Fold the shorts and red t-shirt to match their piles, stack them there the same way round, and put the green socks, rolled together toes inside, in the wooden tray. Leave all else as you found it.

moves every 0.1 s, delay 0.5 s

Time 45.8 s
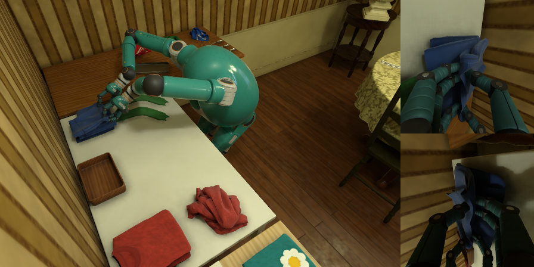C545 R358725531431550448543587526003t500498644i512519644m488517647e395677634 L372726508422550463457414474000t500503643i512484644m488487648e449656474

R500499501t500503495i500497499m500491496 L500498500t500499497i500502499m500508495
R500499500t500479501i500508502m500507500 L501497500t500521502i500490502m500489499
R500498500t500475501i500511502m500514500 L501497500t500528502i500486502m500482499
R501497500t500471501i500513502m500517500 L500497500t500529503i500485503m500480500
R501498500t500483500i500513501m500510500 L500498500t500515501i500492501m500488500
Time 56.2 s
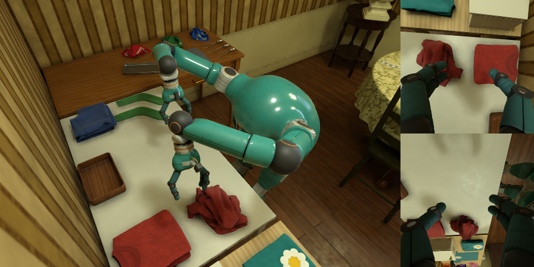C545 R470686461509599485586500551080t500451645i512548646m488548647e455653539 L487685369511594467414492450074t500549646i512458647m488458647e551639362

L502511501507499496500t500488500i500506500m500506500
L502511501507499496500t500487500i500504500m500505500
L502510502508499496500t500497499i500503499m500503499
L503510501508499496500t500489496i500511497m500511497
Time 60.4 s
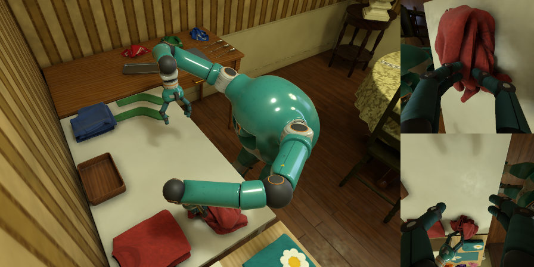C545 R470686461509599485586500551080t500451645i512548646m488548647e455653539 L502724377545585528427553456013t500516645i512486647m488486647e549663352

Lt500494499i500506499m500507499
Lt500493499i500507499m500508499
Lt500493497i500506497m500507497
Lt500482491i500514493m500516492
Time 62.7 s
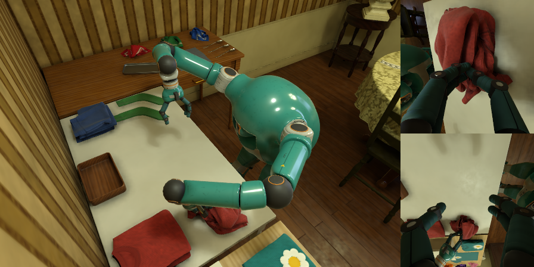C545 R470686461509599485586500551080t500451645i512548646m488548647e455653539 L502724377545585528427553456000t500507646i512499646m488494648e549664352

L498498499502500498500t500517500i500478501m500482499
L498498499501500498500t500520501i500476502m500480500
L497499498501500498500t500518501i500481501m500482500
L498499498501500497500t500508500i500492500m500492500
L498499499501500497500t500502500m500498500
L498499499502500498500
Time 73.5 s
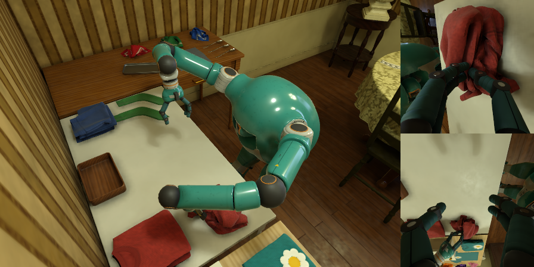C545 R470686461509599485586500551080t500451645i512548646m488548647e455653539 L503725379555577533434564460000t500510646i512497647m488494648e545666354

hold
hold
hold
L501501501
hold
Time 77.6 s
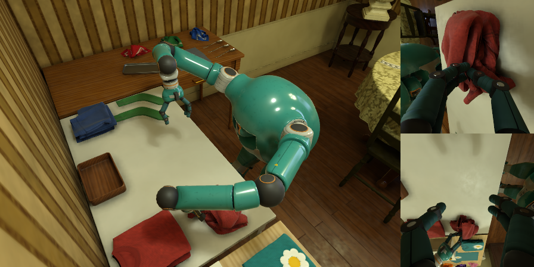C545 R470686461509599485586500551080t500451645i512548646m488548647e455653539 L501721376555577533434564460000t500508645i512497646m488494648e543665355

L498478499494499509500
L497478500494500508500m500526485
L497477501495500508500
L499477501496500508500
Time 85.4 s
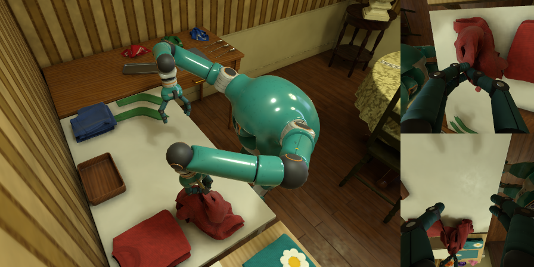C545 R469685464511598482586500551097t500442646i512556647m488556647e457653547 L497689374522596517417527451000t500507645i512497646m488495648e559643356

R494496512494500496500 L500470509498499515500e515499497
R495497509494500496500 L499471509498499515500e512503495
R496497507493500496500 L498472510498499515500e510503496
R496497506492500495500 L497473512499499515500e508503497
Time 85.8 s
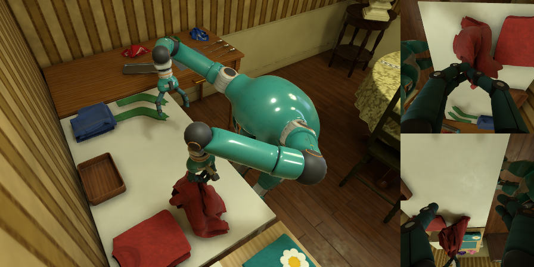C545 R465683473516595473586500551110t500436645i512562647m488562647e461656559 L497676377499599513414506449000t500507645i512497646m488495648e569638355

R496498506492500495500 L496474514499499515500e506503497
R496498506492500495500 L494474516499499516500e503502498
R497498505492500495500 L493473517499499516500e500501499
R497499504493500495500 L493473518499499515500e497501500
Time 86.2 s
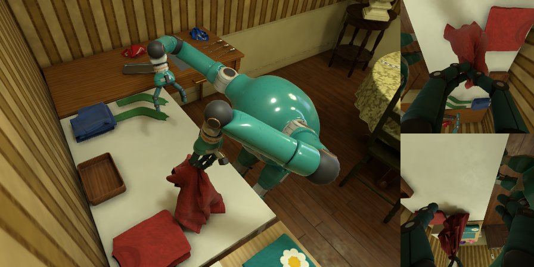C545 R463681478522591465586500552110t500436645i512562646m488562647e466657567 L496662381477597510416485448000t500507645i512497646m488495647e574638354

R498498503493500496500 L492473520499499515500e495499502
R498499503493501496500 L491475520499499514500e495497503
R498499502494501496500 L493480517499500512500e494498502
R499499501495500497500 L495485513499500509500e493501501
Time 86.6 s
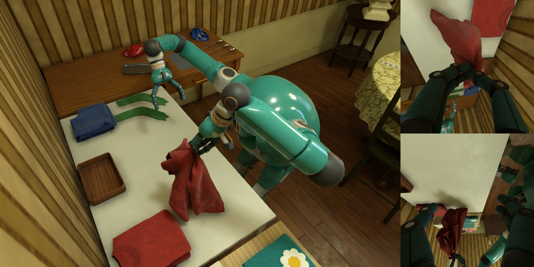C545 R462680480528584454586500552110t500436645i512562646m488562647e470659573 L493651387454589508423465447000t500507645i512497646m488495647e576639353

R500500500 L497493506e494502500
hold
Lt500472482
hold
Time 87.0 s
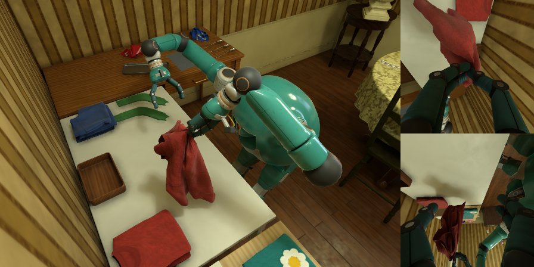C545 R461679481533577445586500551110t500436645i512562646m488562647e473659577 L489639395436577506433449447000t500507645i512497646m488495647e573638354

hold
hold
hold
hold
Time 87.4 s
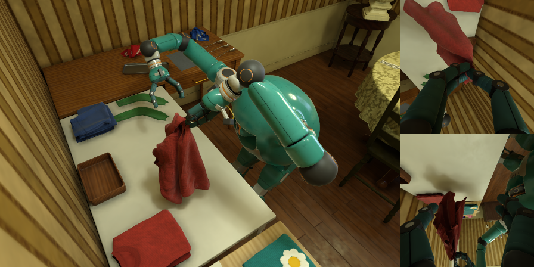C545 R461679481535574443586500552110t500436645i512562646m488562647e474659577 L488636398432573506436445447000t500507645i512497646m488495647e572639354

hold
hold
hold
hold
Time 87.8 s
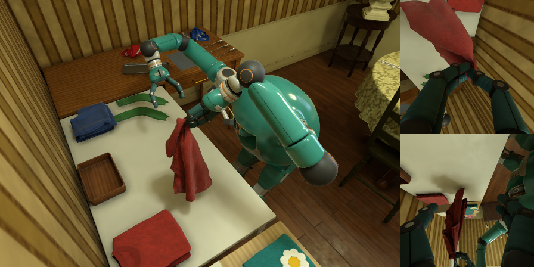C545 R461679481534574443586500552110t500436645i512562646m488562647e474659577 L488636398432573506436445447000t500507645i512497646m488495647e572639354

hold
hold
hold
hold
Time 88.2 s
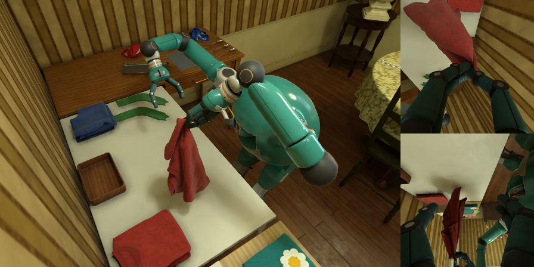C545 R461679481534574443586500552110t500436645i512562646m488562647e474659577 L488636398432573506436445447000t500507645i512497646m488495647e572639354

hold
hold
hold
hold
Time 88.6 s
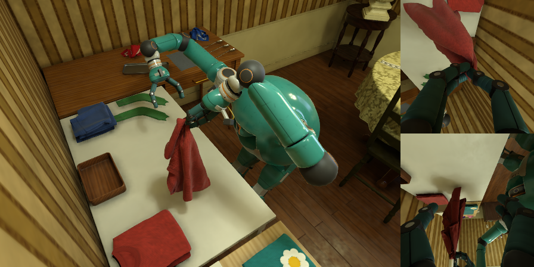C545 R461679481534574443586500552110t500436645i512562646m488562647e474659577 L488636398432573506436445447000t500507645i512497646m488495647e572639354

hold
hold
hold
hold
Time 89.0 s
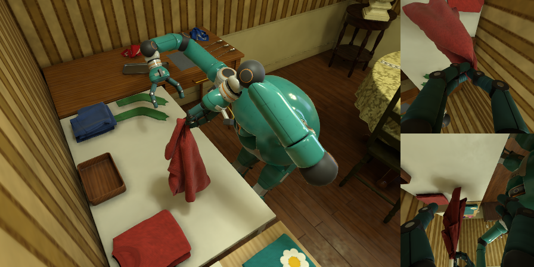C545 R461679481534574443586500552110t500436645i512562646m488562647e474659577 L488636398432573506436445447000t500507645i512497646m488495647e572639354

hold
hold
hold
hold
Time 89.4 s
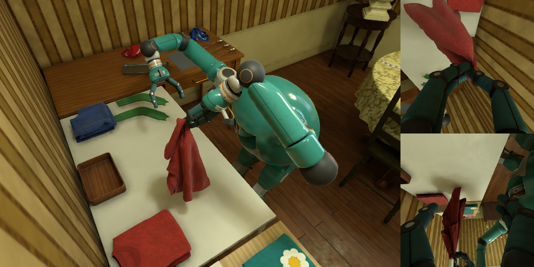C545 R461679481534574443586500552110t500436645i512562646m488562647e474659577 L488636398432573506436445447000t500507645i512497646m488495647e572639354

hold
R501498498498501499500t500506500i500495500m500495500 L499499500500504501500
R503496495497503499500t500513500i500488500m500488500 L498498501500508501500
R505494493496504499500i500488500 L498498501500511500500
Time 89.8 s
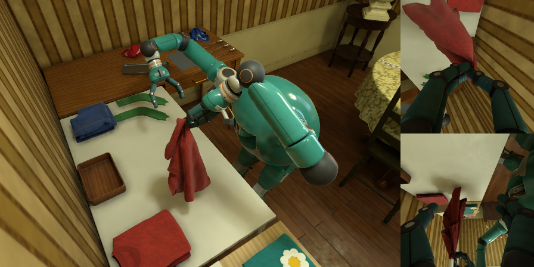C545 R461679481534574443586500552110t500436645i512562646m488562647e474659577 L488636398432573506436445447000t500507645i512497646m488495647e572639354

R506493492495505498500t500508500i500488500m500488500 L498498501500514500500
R506493492494505497500t500505500i500495500m500490500 L497498501500515500500
R506493491494505498500t500504500i500495500m500495500 L497497501500515501500
R506492491494505498500t500506500i500495500m500496500 L497497502500515501500
R506492491494505498500t500499500i500497500m500497500 L497497502500515500500
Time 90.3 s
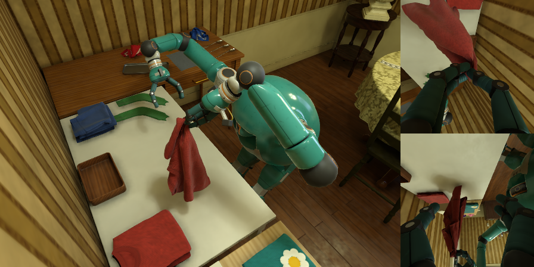C545 R462678480534572440587501549094t500444646i512555647m488555647e475659578 L488636398433573511432444452000t500507645i512497646m488495647e571640353

R506493491494505498500t500510500i500489500m500488499 L496498502500515500500
R506493491494505498500t500503500i500498500m500499500 L496498501500515500500
R506492491494505497500t500503500 L497497501500514500500
R506492491494505498500 L497497502500514500500
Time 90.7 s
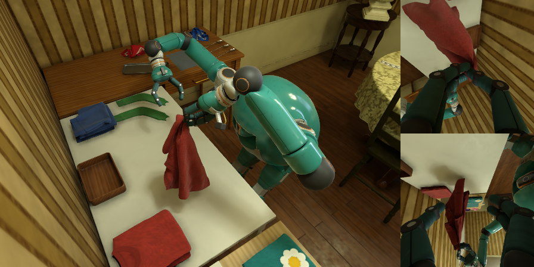C545 R464674476531566431590502543078t500451646i512547646m488545647e477659580 L487635399436573525423444468000t500507645i512497646m488495647e569643352

R506493491494505498500 L497498502500515500500
R507493491494505498500 L496498502500515501500
R506493491494505498500 L496497501500515501500
R506492491494505498500 L497497501500514500500
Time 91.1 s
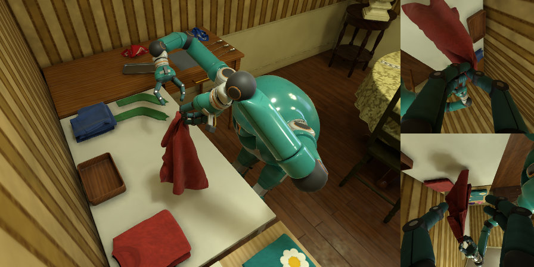C545 R467671472527558424594502535066t500456646i512540647m488539646e479659582 L485634400444573539418445486000t500507645i512497646m488495647e565644353

R506492491494505498500 L497497502500514500500
R506493491494505498500 L496498502500515500500
R506493491494505498500 L496498502500515500500
R506493491494505498500 L496498502500514500500
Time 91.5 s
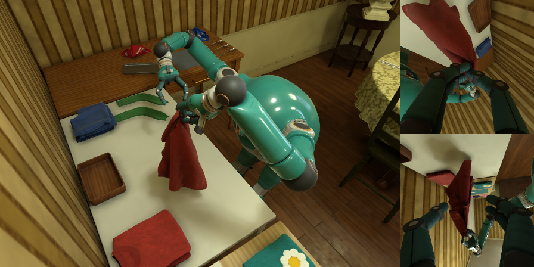C545 R469668467523550417596502528070t500456646i512542646m488543647e481659583 L484633401454573550417444505000t500507645i512497646m488495647e558645355

R505494493495504498500 L497497502500512500500
R504496495496502498500 L498498501500508501500
R502498497498501499500 L499499501500504501500i500521488
hold
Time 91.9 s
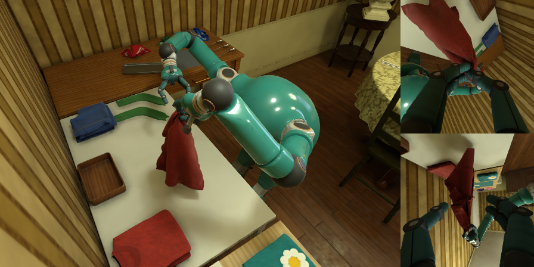C545 R472664463518542411598502520070t500456646i512542646m488543647e483659584 L483632402466573560420444523000t500506645i512498646m488495647e551645359

hold
hold
hold
hold
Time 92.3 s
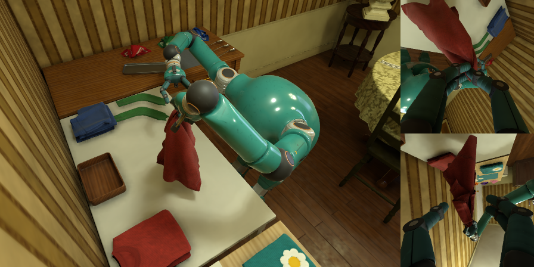C545 R474662460515536408599500516070t500456646i512542646m488543647e483659585 L482631403475573564425444535000t500506645i512498646m488495647e547644362

hold
hold
hold
hold
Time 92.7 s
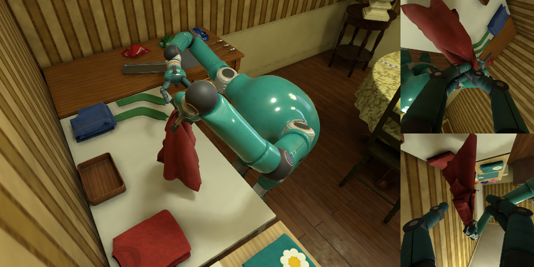C545 R474662460514536408599500515070t500456646i512542646m488543647e483659585 L482631403476573564425444535000t500506645i512498646m488495647e547644362

hold
hold
hold
hold
hold
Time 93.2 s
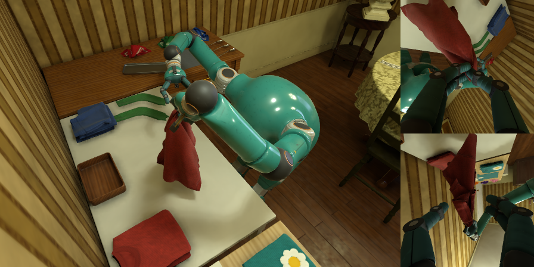C545 R474662460514536408599500515070t500456646i512542646m488543647e483659585 L482631403476573564425444535000t500506645i512498646m488495647e547644362

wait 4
Rt500501500i500499500m500499500
R500499496499501500500t500509500i500491500m500491500 L501500500500497500500
R499498491498501500500t500512500i500488500m500488500 L502500500500493500500e511498494
R498498487497502500500t500512500i500488500m500488500 L504500500500489499500
R497497485497503500500t500512500i500488500m500488500 L504500500500487499500
R498497484497503500500t500504499i500497499m500497499 L504500500500486500500
R498497483496502499500t500514496i500490498m500489498 L503500500500486500500
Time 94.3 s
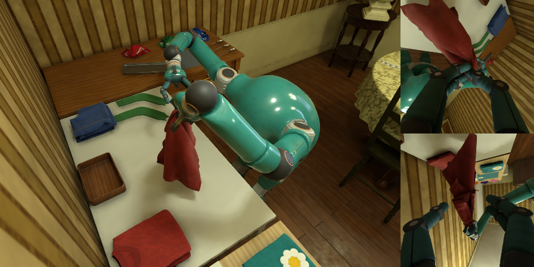C545 R474662460514535408599500515069t500456646i512542646m488542647e483659584 L482631403475573564425444535000t500506645i512498646m488495647e547644361

R498497483496502499500t500502500i500499500m500498500 L504500501500486500500
R497497484496502500500t500512497i500491498m500491498 L504500501500486500500
R497497484496503500500t500498502i500499501m500500501 L504500501500487500500
R497498484497503500500t500506498i500495499m500495499 L503499501500486500500
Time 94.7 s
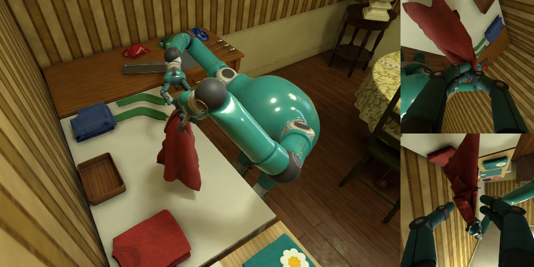C545 R473660454511532406599501512040t500471646i512528647m488528647e478659580 L483631403465573559420445522000t500507645i512498646m488495647e554644358

R498498484497502500500t500495502i500502502m500502502 L503500501500486500500
R498497484496502500500m500501501 L504500501500486500500
R498497483496503500500i500502501 L504500501500486500500
R497497484497503499500m500501500 L504499501500486500500
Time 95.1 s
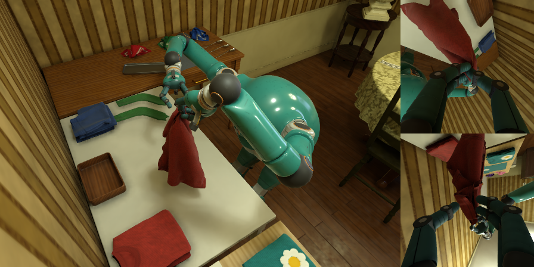C545 R471659447508526404600501509025t500480644i512522645m488522645e472660575 L484631403454573550417445504000t500506645i512498646m488495647e560643355

R498497484497502499500e491496486 L503500501500486500500
R497498484496502500500 L503500501500486500500
R498497483496503500500 L503500501500486500500
R498497484497503500500 L503500501500487500500
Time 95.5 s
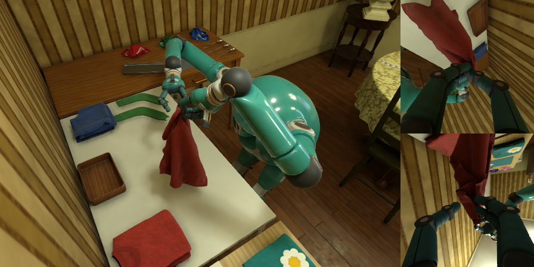C545 R470658439505521402600501505029t500477645i512523647m488522647e467660569 L486631403444573539418444487000t500506645i512498646m488495647e565642354

R498497487497502500500 L503500501500489500500
R498498491 L502500501500492500500
R498499496499501500500 L501500501500496500500
hold
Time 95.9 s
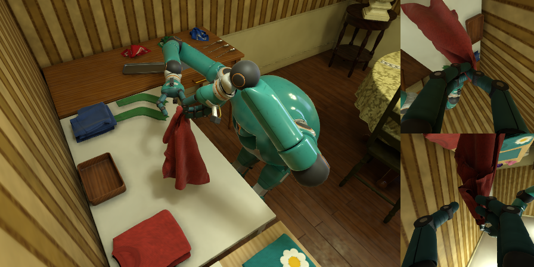C545 R469656432501516401600500501030t500476646i512523647m488523647e462659563 L487631403437573527423444470000t500506645i512498646m488495647e568639355

R500500500 L500500500
hold
hold
hold
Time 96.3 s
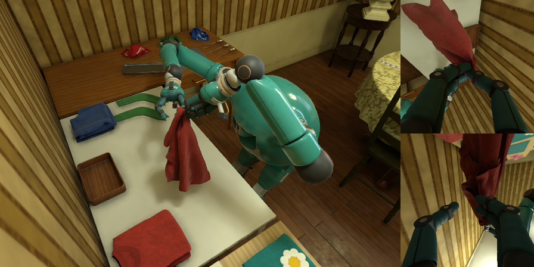C545 R468655427499512401600500499030t500476646i512523647m488523647e459660558 L488631403434573517428444459000t500506645i512498646m488495647e569638355

hold
hold
hold
hold
R501502497500499504500t500501500i500499500m500499500
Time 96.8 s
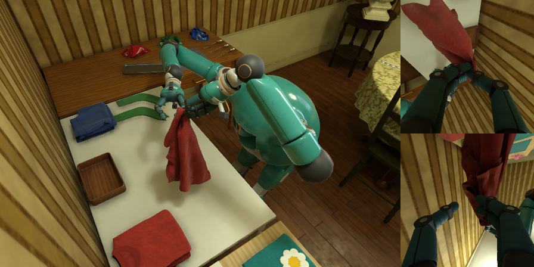C545 R468655427498512401600500498030t500476646i512523647m488523647e459660558 L488631403434573517428444459000t500506645i512498646m488495647e569638355

R503503494500499509500t500506498i500495499m500495499
R504504491500499513500t500503500i500497500m500497500
R505504490500498516500t500506499i500495499m500495499
R504504490500497518500t500499500i500501500m500501500
R503503490500498518500t500499500i500501500m500501500
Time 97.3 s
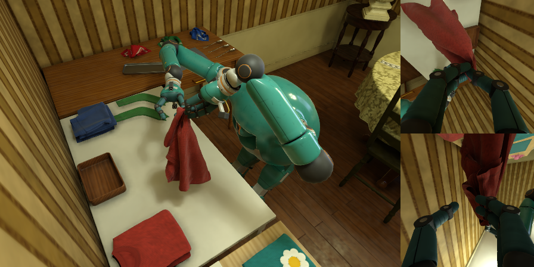C545 R468655426498512401600503499030t500476646i512523647m488523647e459660558 L488631403434573517428444459000t500506645i512498646m488495647e569638355

R503503492500498517500t500498501
R503503492500498517500
R502502492500498515500
R502501491500498511500
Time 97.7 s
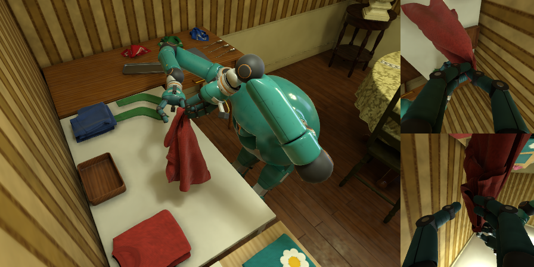C545 R470657422498512401597525501021t500481645i512518646m488519646e457661553 L488631403434573517428444459000t500506645i512498646m488495647e569638355

R500501492500499506500
R499501493
R499501496
hold
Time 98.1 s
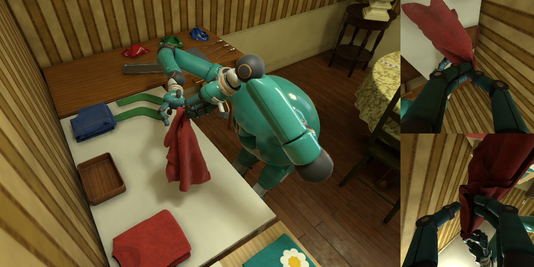C545 R471658418498512401588548504024t500479646i512520646m488520646e455661549 L488631403434573517428444459000t500506645i512498646m488495647e569638355

hold
hold
hold
hold
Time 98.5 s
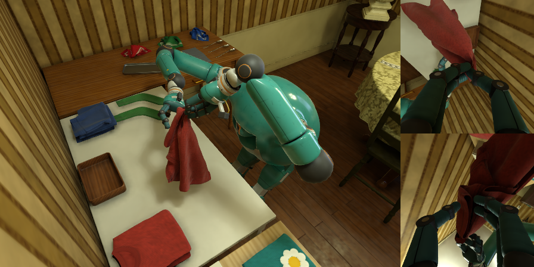C545 R471658416498512401585553505024t500479646i512520646m488520646e454661546 L488631403434573517428444459000t500506645i512498646m488495647e569638355

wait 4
R500500493
R499500486
R499500484e496499483
R499499486e497498486
R500499491e498498492
Re499500496
R500500500
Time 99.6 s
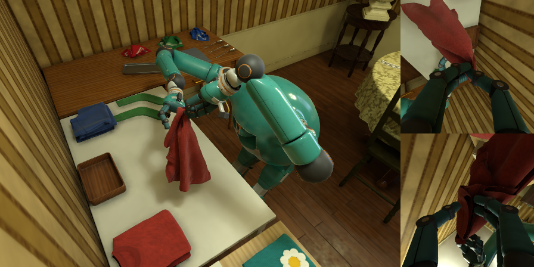C545 R471658414498512401585553505024t500479646i512520646m488520646e453661543 L488631403434573517428444459000t500506645i512498646m488495647e569638355

hold
hold
hold
hold
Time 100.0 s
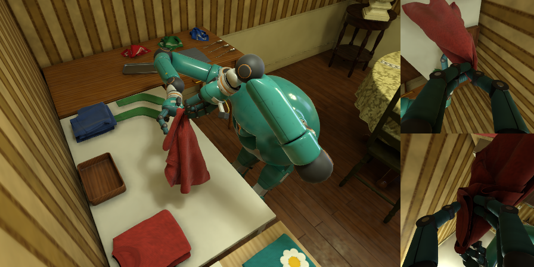C545 R470658409498512401585553505024t500479646i512520646m488520646e452661539 L488631403434573517428444459000t500506645i512498646m488495647e569638355

hold
hold
hold
hold
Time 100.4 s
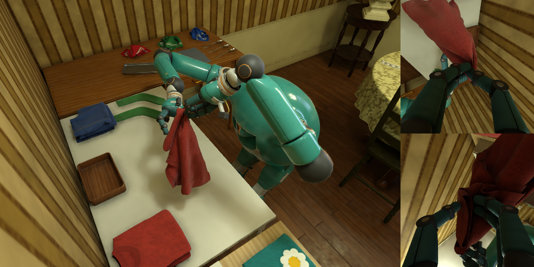C545 R470658409498512401585553505024t500479646i512520646m488520646e452661539 L488631403434573517428444459000t500506645i512498646m488495647e569638355

hold
hold
hold
hold
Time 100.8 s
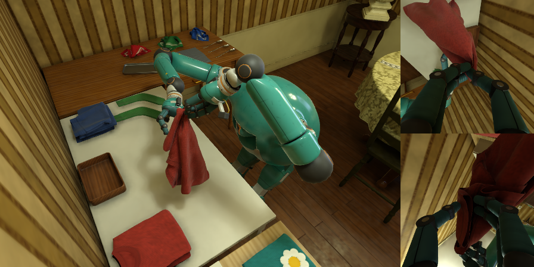C545 R470658409498512401585553505024t500479646i512520646m488520646e452661539 L488631403434573517428444459000t500506645i512498646m488495647e569638355

hold
hold
Rt500503500i500499501m500498501
Rt500505500i500496501m500496501
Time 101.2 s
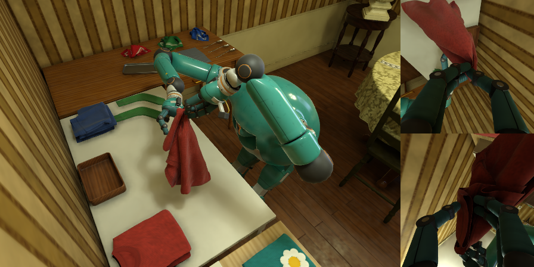C545 R470658409498512401585553505024t500479646i512520646m488520646e452661539 L488631403434573517428444459000t500506645i512498646m488495647e569638355

Rt500505500m500495500
Rt500505500i500494500m500494500
Rt500505500i500494500m500494500
Rt500505500i500494500m500494500
